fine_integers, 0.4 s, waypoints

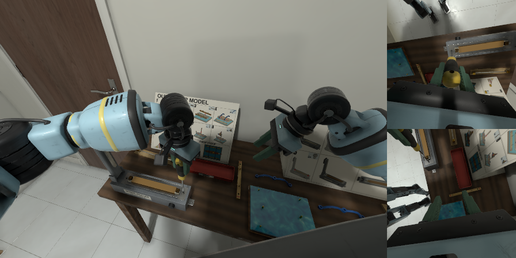R 390 -275 271, 22 41 -88, 89 -46 1, 50. L 401 -30 229, -1 -1 -100, 73 68 -1, 33. Base. Head -10 41. Camera 107 -15 642, 74 -14 -66, -18 -98 0
39037,-27528,27091,-24241,-14676,-6029,5046,40131,-3007,22945,-12547,-28735,131,3277,0,0,0,-1817,7153

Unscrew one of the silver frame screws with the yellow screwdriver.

39067,-27535,27046,-24240,-14672,-6018,5046,40308,-2787,22642,-326,-31358,131,0,-7,14,-1,-1827,7142
